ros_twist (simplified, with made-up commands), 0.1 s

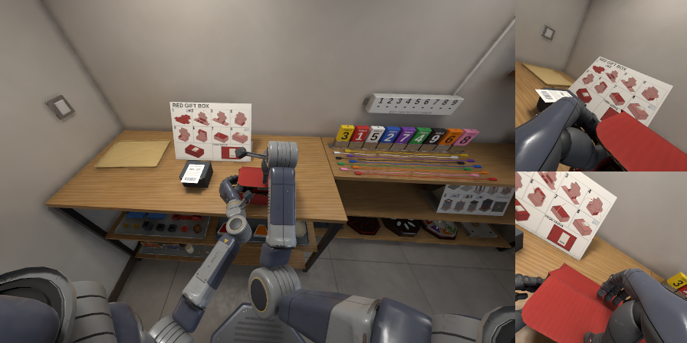R 555 8 1005, 5 12 -99, 100 -2 5, 56, tips 14 11 125, 21 82 126, 4 82 125, -12 82 121, -27 84 109. L 577 117 936, 89 -28 -36, -38 -88 -27, 0, tips 14 -37 124, 20 -53 125, 5 -50 123, -12 -53 121, -28 -50 110. Base. Head 4 46. Camera 113 7 1473, 69 5 -72, 7 -100 0

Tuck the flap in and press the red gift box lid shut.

right_twist: {linear: {x: 0.010, y: 0.001, z: -0.031}, angular: {x: 0.02, y: -0.67, z: 0.00}}
right_gripper: {position: 0.055}
right_thumb: {thumb_x: 0.000, thumb_y: 0.000, thumb_z: 0.000}
right_index: {index_x: 0.000, index_y: 0.000, index_z: 0.000}
right_middle: {middle_x: 0.000, middle_y: 0.000, middle_z: 0.000}
right_ring: {ring_x: 0.000, ring_y: 0.000, ring_z: 0.000}
right_little: {little_x: 0.000, little_y: 0.000, little_z: 0.000}
left_twist: {linear: {x: 0.000, y: 0.000, z: 0.000}, angular: {x: 0.00, y: 0.00, z: 0.00}}
left_gripper: {position: 0.000}
left_thumb: {thumb_x: 0.000, thumb_y: 0.000, thumb_z: 0.000}
left_index: {index_x: 0.000, index_y: 0.000, index_z: 0.000}
left_middle: {middle_x: 0.000, middle_y: 0.000, middle_z: 0.000}
left_ring: {ring_x: 0.000, ring_y: 0.000, ring_z: 0.000}
left_little: {little_x: 0.000, little_y: 0.000, little_z: 0.000}
cmd_vel: {linear: {x: 0.000, y: 0.000}, angular: {z: 0.00}}
head: {pan: 0.00, tilt: 0.00}
